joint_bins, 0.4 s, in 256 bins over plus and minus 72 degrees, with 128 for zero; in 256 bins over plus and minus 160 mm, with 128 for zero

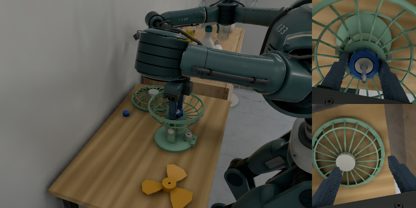R joints 85 17 -88 63 -95 88 -142, 574 -96 118, 0 0 -100, 14 -99 0, 74. L joints 109 39 -118 122 -85 69 -99, 367 138 123, 0 0 -100, 4 -100 0, 49. Torso joints 370. Base. Camera 93 811 633, 38 -74 -56, -88 -47 1

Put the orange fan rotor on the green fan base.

128 128 128 128 128 128 128 172 126 129 131 128 127 130 41 100 127 128 128 128
